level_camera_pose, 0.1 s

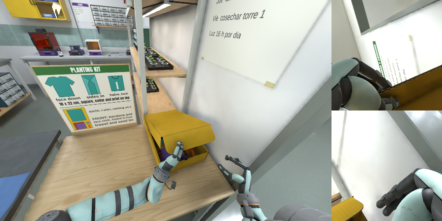R 270 420 258, -57 -5 82, 78 -36 52, 31, tips 6 3 104, 16 49 107, 2 45 104. L 76 394 306, 39 -19 90, -26 92 31, 2, tips 13 -34 104, 17 -48 105, 3 -49 103. Base. Head -27 30. Camera 1403, 3 58 81, 100 -5 0
R568605315443495582578464552031t500500500i500500500m500500500 L519599326539481590474592531002t500500500i500500500m500500500 B500500500 E500500

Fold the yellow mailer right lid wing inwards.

R568605315443495582578464552032i500502500m500501500 L519599326539481590474592530006t500502500i500497500m500498500
